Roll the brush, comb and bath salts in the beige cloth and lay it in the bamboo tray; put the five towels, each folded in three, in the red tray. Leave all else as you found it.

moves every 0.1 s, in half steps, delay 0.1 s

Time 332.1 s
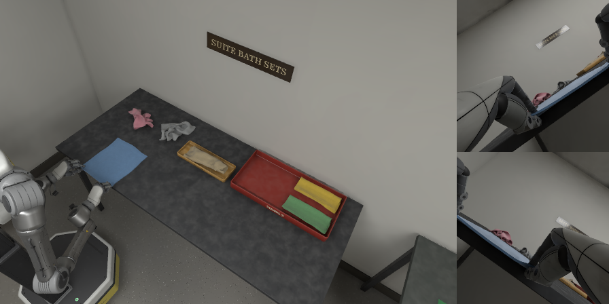C550 R348856477534561571526421555000t517540635i518556636m507547572r489544564e333826343 L303857507552562559459579454000t517460635i517440636m507453580r489457572e183827453

Rt503525490m500500497r500501497 Lt501493499
Rt503525490m500501497e516500501 Lt501492497i502510497r500500499
Rt503525490r500501499e533498503 Lt502484494i503519493m500500497r500500497
R501496499t503525490m500501499e533498503 L500494500t503477490i505527489
R500490497t503525490e521496498 L499488499t503476490m500500496r500500497
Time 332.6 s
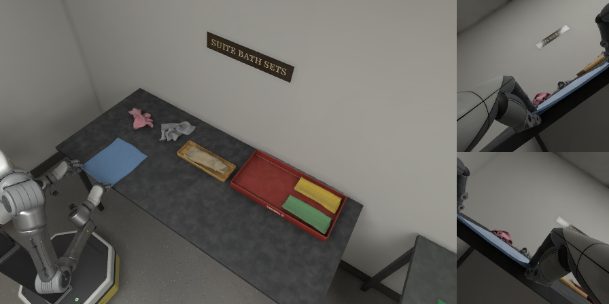C550 R348856477534561571526421555000t517540635i518556636m507548568r489546560e338825344 L303857507552561559460579454000t517458635i517440636m507453579r489457570e183827453

R497482497t503525490e507496496 L497480497t503476490m500500497r500500497
R499474499t503525490 L497474497t503476490m500500497r500500497
R500468500499500501500t503525490 L499470499499500501500t503476490m500500497r500500497
R500464500t503525490 L501464501t503476490m500500497r500499497e501500470
R503456506496500502500t503525490 L504456504497500503500t503476490m500500497r500499497
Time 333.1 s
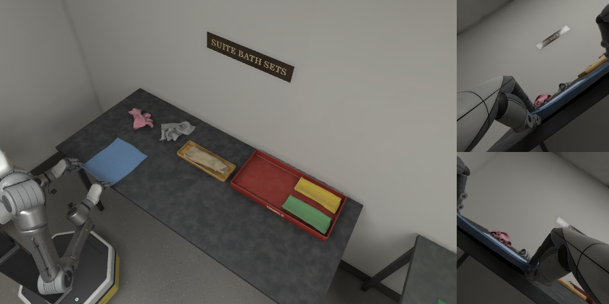C550 R348852477534562571527422556000t517540635i518556636m507548568r489546560e338825343 L303852507552562559459578453000t517458635i517441636m507453574r489457566e182826451

R507450510493502502500t503525490 L506452511494500506500t503476490m500500497r500499497
R516444521492502503500t503525490 L515446522493500507500t503476490m500500497r500499497
R525438532493502504500t503525490e423520543 L522440535493500507500t503475490m500500497e556518459
R532434542493500504500t503525490e504526554 L526434545493498504500t503475490m500499498r500499499e555524506
R534438549490500504500t503525490e581526560 L532436550492498506500t503475490m500499498r500498499e545526563
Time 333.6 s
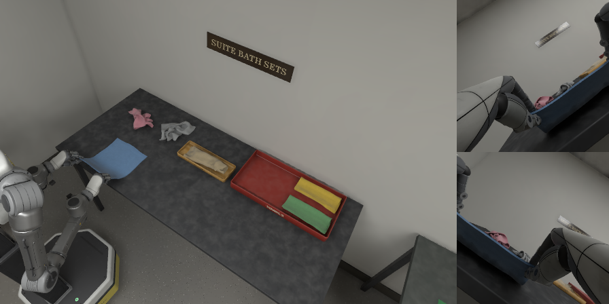C550 R352837482532568567530426561000t517540635i518556636m507548568r489546560e323829349 L306837513549568554455573449000t517459635i517441636m507452569r489455561e192830440

R535444553486500506500t503525490e609524571 L537442552490500510500t503475490
R535446553486502506500t503525491e607518582 L535444553492500512500t503475490
R535446553487500505500t503525491e595512591 L535446553490500510500t503475490
R537446554487500505500t503525490e586506596 L535446556492498509500t503475490
R537446554487500505500t503524490e579500600 L537446554492498509500t503475490
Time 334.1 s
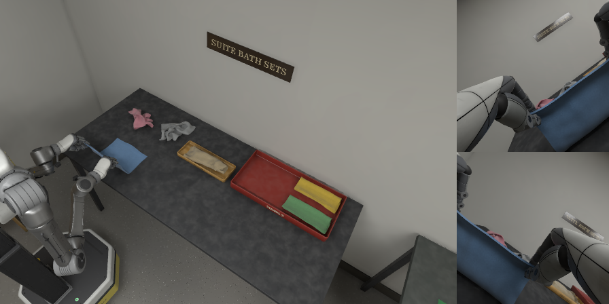C550 R361824495528575560533434568000t517540635i518556636m507548568r489546560e345833366 L315824525544575549450566443000t517459635i517441636m507451567r489453560e202834463

R535444553489502503500t503524490e573492600 L537444554492500509500t503475490
R535442550492502503500t503525490e567486597 L534440552493500507500t503475490
R534438549493500504500t503525491e560482593 L531438549494500506500t503475490
R534438546494500503500t503525491 L529438547496500504500t503475490
R532436545496500502500t503525491 L529436547497500503500t503475490
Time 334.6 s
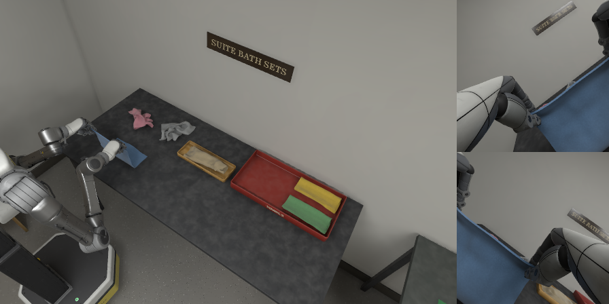C550 R370810509525581553535442573000t517539635i518555636m507548568r489546560e363831391 L324810539539582543446558439000t517459635i517442636m507451567r489453560e219832488

R532434545496500502500t503525490 L529436547497498503500t503475490
R532434545496500502500t503525490 L529436547497498503500t503475490
R531434543496502502500t503525490 L528434546497500503500t503475490
R531432543497502500500t503525490 L526432545497500503500t503475490
R531432543497500500500t503525490e543450571 L526432545t503475490
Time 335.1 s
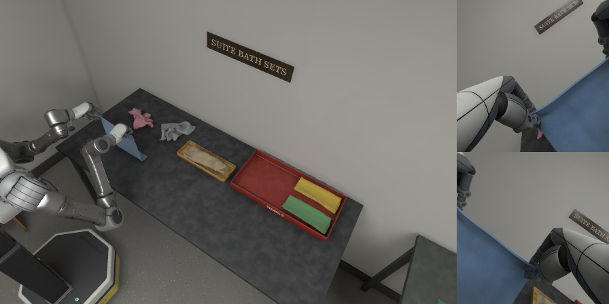C550 R378794521523584549536446576000t517540635i518555636m507548568r489546560e374822413 L332794552536584540444554437000t517459635i517442636m507451567r489453560e236824506

R531434543497500500500t503525490 L529432545499498501500t503475490
R532438542499502501500t503525490 L529436545499498501500t503475490
R532442545499502501500t503525490 L528444546499500501500t503475490
R531448543t503525490 L528450546499500501500t503475490e534450546
R529454542500500500500t503525490 L526456545t503475490
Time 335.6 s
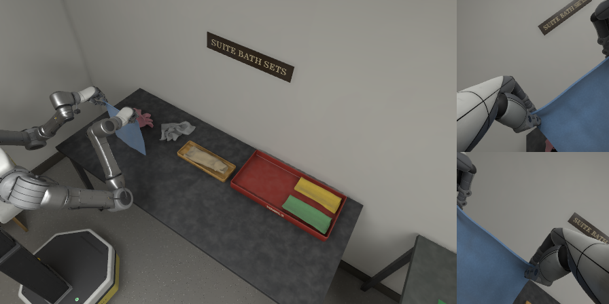C550 R386778533522586546537449578000t517540635i518555636m507548568r489546560e383810431 L340778564534586538443551436000t517459635i517442636m507451567r489453560e249812520

R528462538t503525490 L522462541t503475490
R526468533t503525490 L521468536t503475490
R523472531t503525490 L519472532t503475490
R519478526500500500500t503525490 L516478529500500500500t503475490
R516482521t503525490 L512482525t503475490
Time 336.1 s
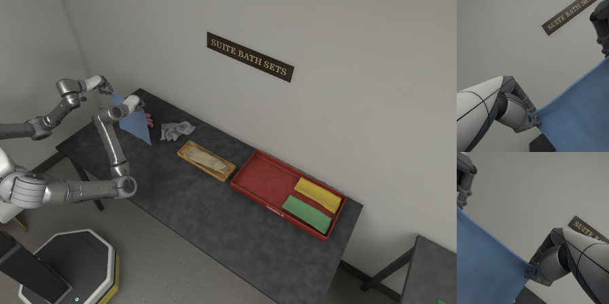C550 R393769544522586546537450578000t517540635i518555636m507548568r489546560e387800441 L347769574534586538443550435000t517459635i517442636m507451567r489453560e256801528

R515486517t503525490 L509484520t503475490
R513488512t503525490 L507488515t503475490
R510490510t503525490 L506490514t503475490
R507494507t503525490 L503494511t503475490
Rt503525490 Lt503475490
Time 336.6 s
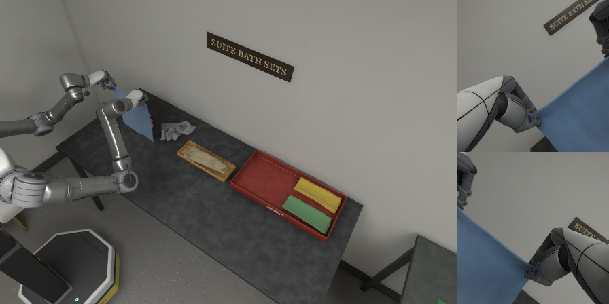C550 R397765549521587545537450578000t517540635i518555636m507548568r489546560e388795445 L351765580534587537442550435000t517459635i517442636m507451567r489453560e259796531

Rt503525490 Lt503475490
Rt503525490 Lt503475490
Rt503525490 Lt503475490
Rt503525490 Lt503475490
Rt503525490 Lt503475490
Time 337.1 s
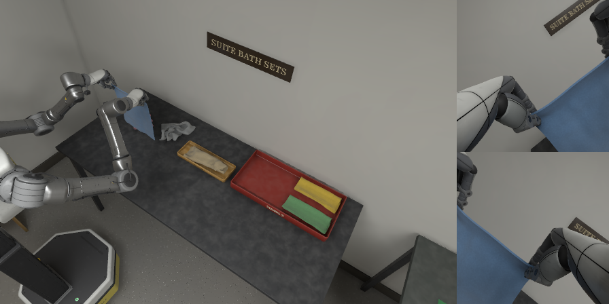C550 R397765549521587545537450578000t517540635i518555636m507548568r489546560e388795445 L351765580534587537442550435000t517459635i517442636m507451567r489453560e259796531

Rt503525490 Lt503475490
Rt503525490 Lt503475490
Rt503525490 Lt503475490
Rt503525490 Lt503475490
Rt503525490 Lt503475490
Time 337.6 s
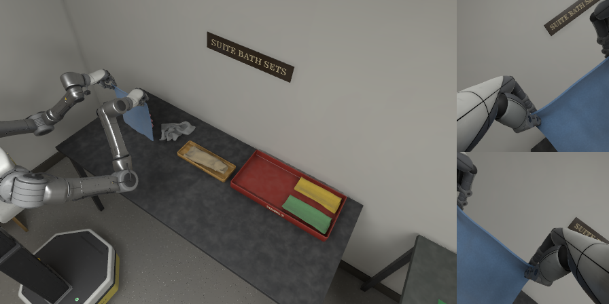C550 R397765549521587545537450578000t517540635i518555636m507548568r489546560e388795445 L351765580534586537442550435000t517459635i517442636m507451567r489453560e259796531

Rt503525490 Lt503475490
Rt503525490 Lt503475490
Rt503525490 Lt503475490
Rt503525490 Lt503475490
Rt503525490 Lt503475490
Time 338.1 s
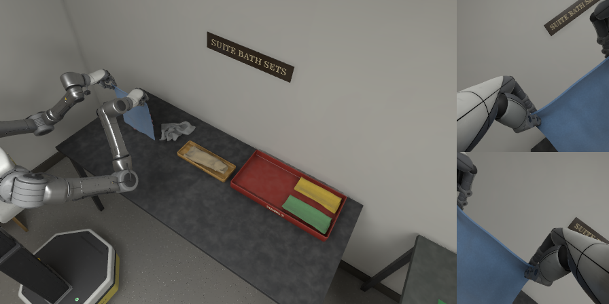C550 R397765549521587545537450578000t517540635i518555636m507548568r489546560e388795445 L351765580534587537442550435000t517459635i517442636m507451567r489453560e259796531

Rt503525490 Lt503475490
Rt503525490 Lt503475490
Rt503525490 Lt503475490
Rt503525490 Lt503475490
Rt503525490 Lt503475490
